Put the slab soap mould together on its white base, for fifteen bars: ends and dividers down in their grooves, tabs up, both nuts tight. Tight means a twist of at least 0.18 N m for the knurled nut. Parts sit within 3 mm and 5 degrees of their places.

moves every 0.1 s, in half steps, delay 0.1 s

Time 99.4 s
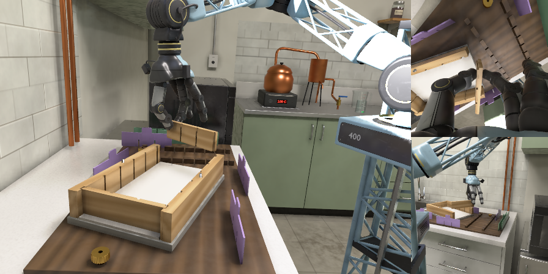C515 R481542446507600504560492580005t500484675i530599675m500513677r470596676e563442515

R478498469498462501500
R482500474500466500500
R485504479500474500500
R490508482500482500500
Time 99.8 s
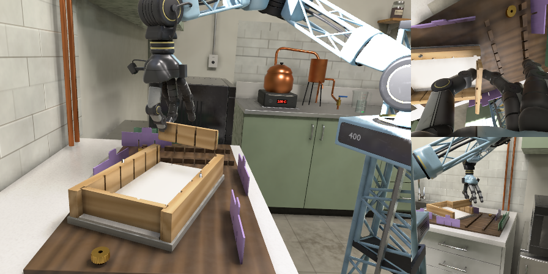C515 R477542440506600505537493592005t500484675i530599675m500513677r470596676e557446512

R495508493500490500500
hold
hold
R502498499
hold
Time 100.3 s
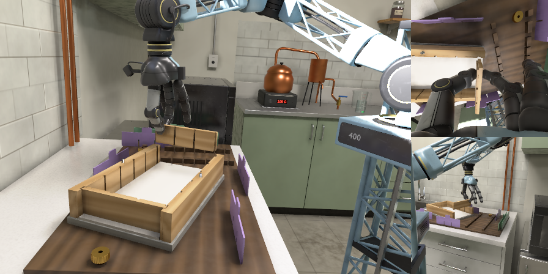C515 R476543439506600506532493595005t500484675i530599675m500513677r470596676e555447511

hold
R500508500501500497500
R502514499e490514500
R502516499e491514501
R502512499e496508501
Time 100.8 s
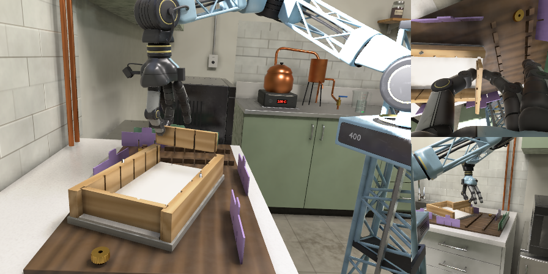C515 R476544438507600506531492595005t500484675i530599675m500513677r470596676e554448511

R501510502e497504499
R500510500e497506499
R500510500e496506501
R502510499e496506501
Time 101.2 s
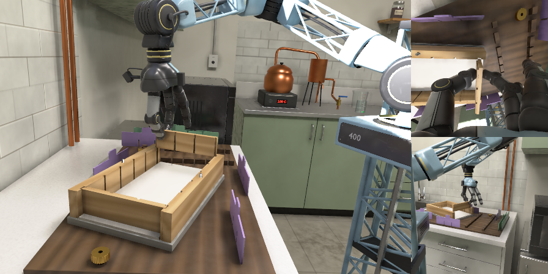C515 R476547438507600506532492595005t500484675i530599675m500513677r470596676e554450511

Re497504499
R500504500
hold
hold
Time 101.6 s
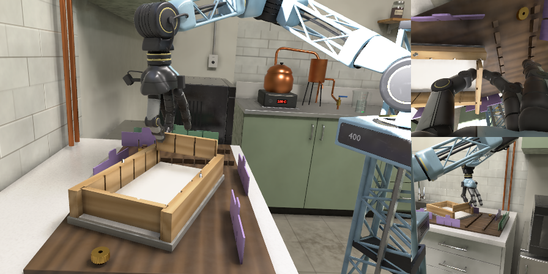C515 R477549438507600506532492595005t500484675i530599675m500513677r470596676e553451511

R500516500
R500534500
R498546501
R498542501
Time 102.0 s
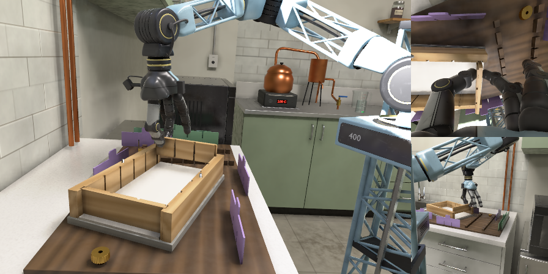C515 R476554439507600506531492595005t500484675i530599675m500513677r470596676e552453512

R500532500
R502522499
hold
hold
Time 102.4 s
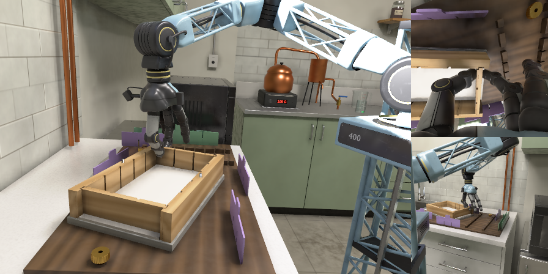C515 R476559439507600506532492595005t500484675i530599675m500513677r470596676e551455512

hold
R500502500t500516493m500474488
Rt500506498m500491497
Rt500499500m500499500
Rm500501500
Rt500499500
Rm500500499
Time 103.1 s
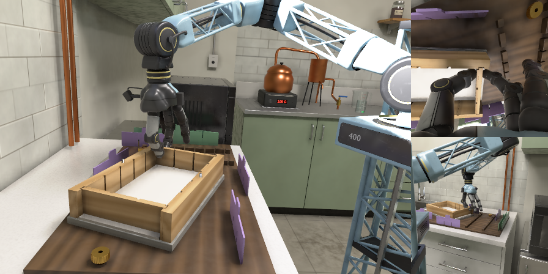C515 R476559439507600506532492595009t500482675i530599675m500515678r470596676e551455512

Rt500497499m500502499
Rt500494500i500508495m500506500r500510495
Rt500492500i500514491m500507500r500517491
Rt500495501i500519487m500505501r500517490
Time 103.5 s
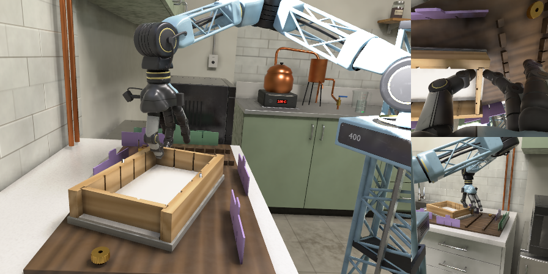C515 R476559439507600506532492595017t500479675i530603673m500519677r470601673e550456512

R500496500t500499501i500515489r500516489
R500480500i500512491r500513490
R501462504t500500501i500508494m500499500r500511492
R504446519503498501500t500503500m500495500
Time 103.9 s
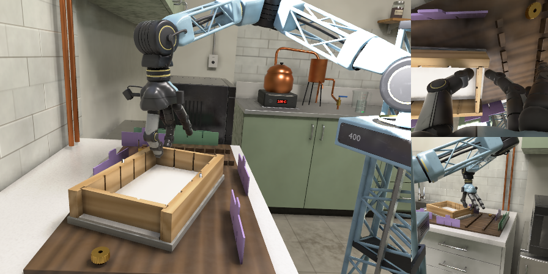C515 R476557439507600506532492595023t500476676i530622659m500522678r470621660e551455512

R504444541503494501500t500505500e533476519
R506458569501490502500t500501500m500499500
R511482592500486500500t500507498i500499500m500491497r500499501
R513496606500484500500t500501500i500502498m500499500r500501499
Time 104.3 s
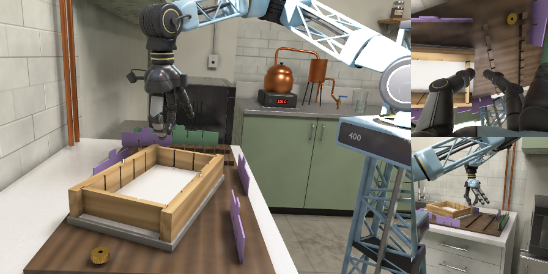C515 R477548448505600507527492596016t500479676i530623659m500518678r470624658e557450515

R513500606501484502500t500503499i500502498m500495499r500500499
R513500606501486502500t500508497i500501499m500488495r500497502
R513500606503486501500t500501500i500504497m500499500r500502498e556510546
R511500607503484501500t500499501i500505496m500505502r500503497
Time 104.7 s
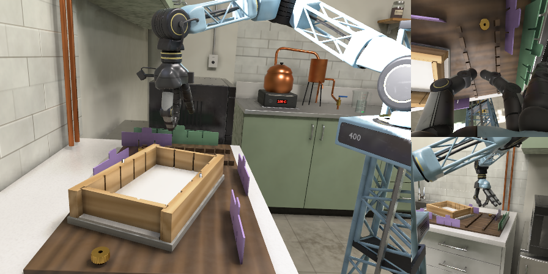C515 R480547470504600508516492598001t500484674i530620661m500508675r470618662e569450526

R511500607503484501500i500504496r500506494
R513500606501484502500r500503497
R511500604502486503500i500502498r500503497
R511502597502486503500i500503497r500506495
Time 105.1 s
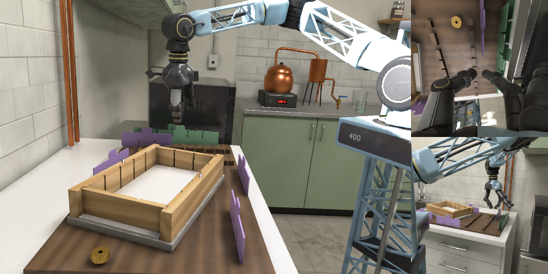C515 R482548491502600509505491599010t500482675i530621660m500516678r470618662e580453534

R509506584503488501500
R506518557i500504496r500507493e522520521
R503528532501496502500r500503497
R502524510r500502498
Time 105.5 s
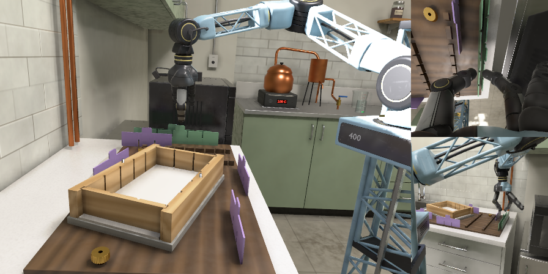C515 R484550506501600510498490600011t500482675i530621660m500516678r470623659e588456540

Rr500503498
R499500498502500499500r500504496
Rr500502498
R500500500
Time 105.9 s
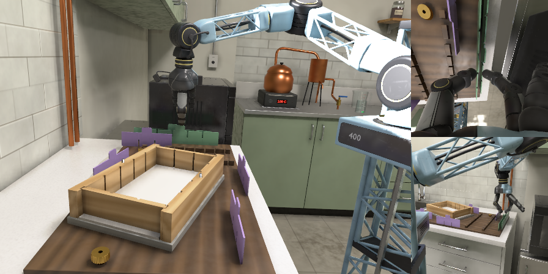C515 R484552507500599510497490599011t500482675i530621660m500516678r470624657e589457541

R502506499
R502518499
R502528499
R502530499
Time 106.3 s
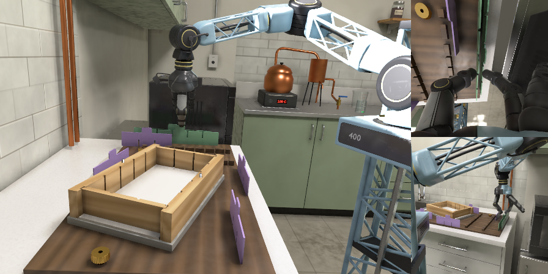C515 R484554507500599510497490599011t500482675i530621660m500516678r470625657e588458541

R502520499
R500510500
R500502500
hold
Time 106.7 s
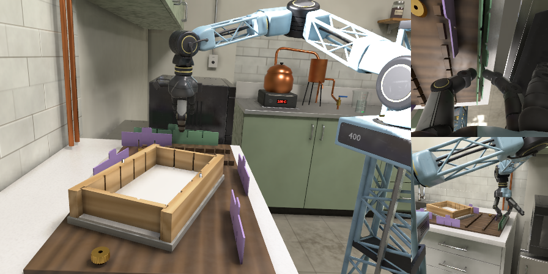C515 R484558507501599510497490599011t500482675i530621660m500516678r470625657e588460541

Rt500503500i500504497m500497500
Rt500504500m500496500
Rm500496500
Rt500504500m500496500
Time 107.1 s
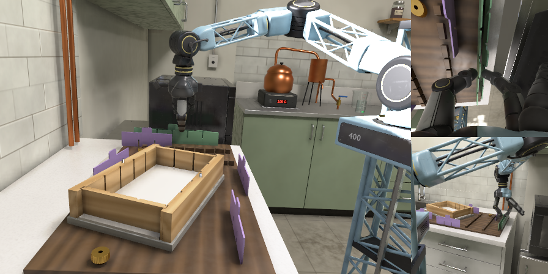C515 R484558507500599510497490599005t500484675i530624658m500513678r470625657e588460541

Rt500504500m500496500
Rt500504500m500496500
R500496500t500503499i500499500m500495498
R500490500t500511495i500495505m500481491r500494505
R500480500t500519490i500493506m500469482r500493506
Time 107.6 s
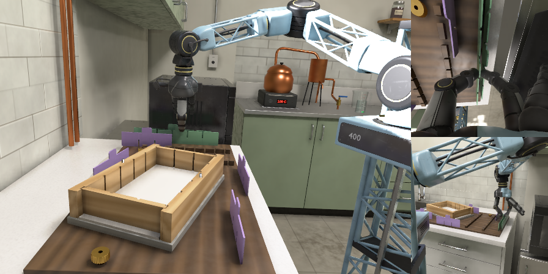C515 R484558507500599510497490599000t500487676i530624657m500511678r470625657e588460541

R500470500t500522488i500492506m500466479r500493506
R500458500t500523488i500492506m500466479r500492506
R502446499i500492506m500466480r500492506
R502444499t500522489i500492505r500492506
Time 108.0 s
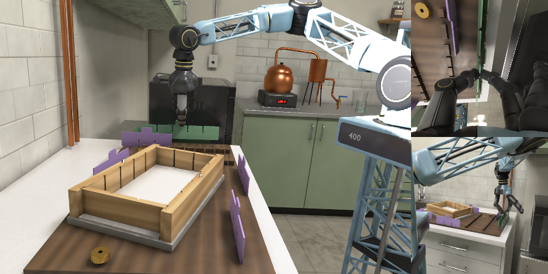C515 R484552507500599510497490599000t500489675i530615664m500508677r470617664e589457540

R500452500i500492505r500492505e507484495
R499468498i500492505r500492505
Ri500492505r500493504
Ri500492505r500493504
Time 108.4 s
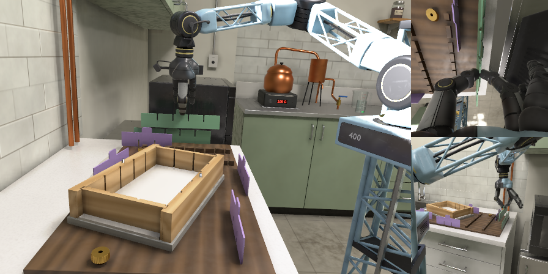C515 R484543507500599510497490599000t500489675i530606671m500509677r470606671e591453539

R500500500
hold
R502496499r500497501
R500478490500498500500
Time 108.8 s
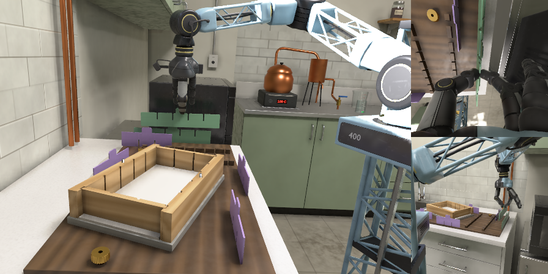C515 R484543507500599510497490599000t500489675i530598675m500509677r470600674e590453539

R501462477500492500500r500497501
R502462447500482500500r500497501
R503478417500472500500
R504492393500466500500
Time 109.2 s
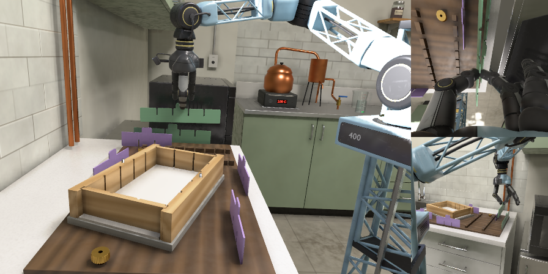C515 R484537502500599510492490599000t500489675i530598675m500509677r470596676e591450538

R503498386500464500500
R507498383500462500500e462502480
R507498383500462500500e459504480
R507500383500462500500e454504476
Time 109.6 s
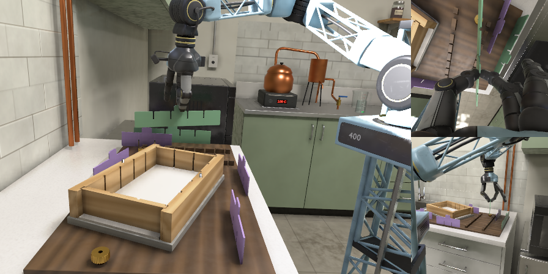C515 R485536480497599510468489594000t500489675i530598676m500509677r470595676e584448533

R504500383498462501500e449502472
R504500383498462501500e448504470
R505500385498464501500e446506467
R504500383498464501500
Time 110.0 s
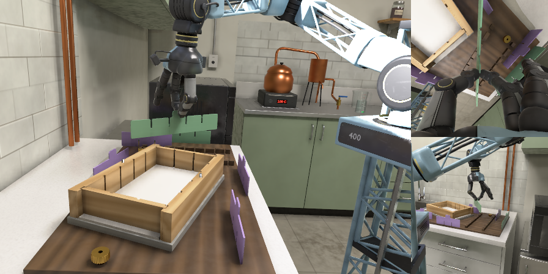C515 R486536457494599510444489582000t500489675i530598676m500509677r470595676e574448528

R506500382498462501500
R504500383500462500500
R505500385500462500500
R505500385497462499500
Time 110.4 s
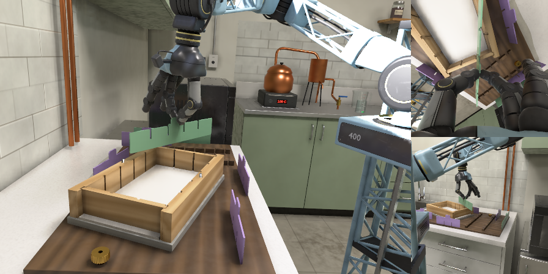C515 R487536433491599508425488565000t500489675i530598676m500509677r470595676e562449519

R506500386497462499500e440518449
R505498392498466501500e442518448
R502500401498470501500
R504504424498476501500
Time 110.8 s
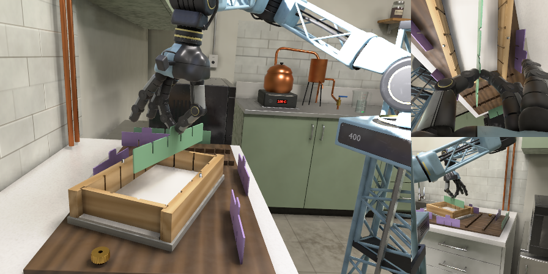C515 R487536410489599505410488543000t500489675i530598676m500509677r470595676e550452508

R503510449498482501500
R502508474
hold
hold
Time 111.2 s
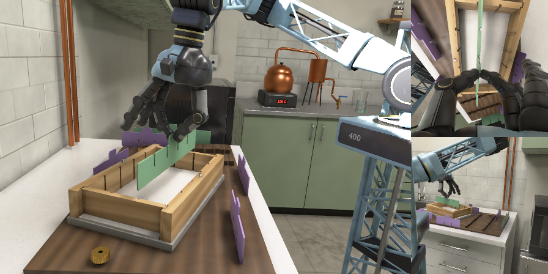C515 R488537398488599503406488531000t500489675i530598676m500509677r470595676e543453501

hold
hold
R500508500
R501516502
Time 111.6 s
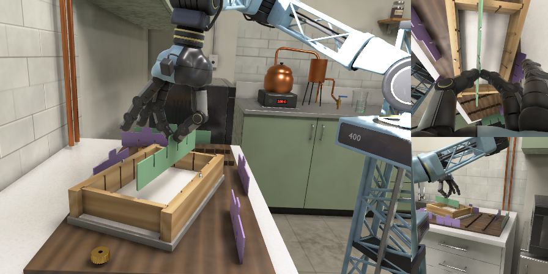C515 R488537399488599503406488531000t500489675i530598676m500509677r470595676e543453501

R501518502
R500512500
R500510500
R500510500
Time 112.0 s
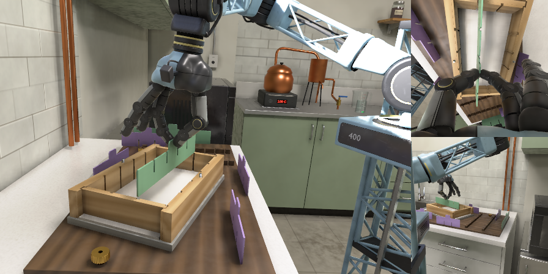C515 R488540399488599502406488531000t500489675i530598676m500509677r470595676e543455501

R500512500
R500510500500498500500
R500508500
hold
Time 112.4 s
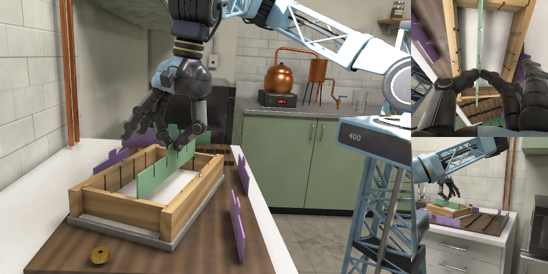C515 R488543399488599503406488531000t500489675i530598676m500509677r470595676e542456501

hold
hold
R502516499
R502534499
R502546499502502499500
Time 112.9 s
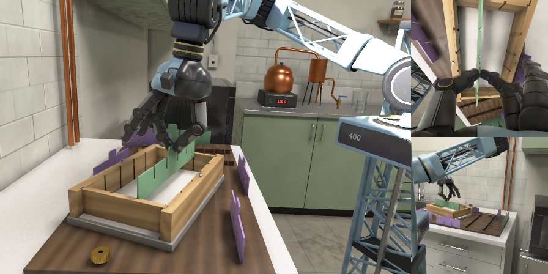C515 R488544399488599502406488530000t500489675i530598676m500509677r470595676e542456501

R500542500
R500532500
R502522499
R502510499
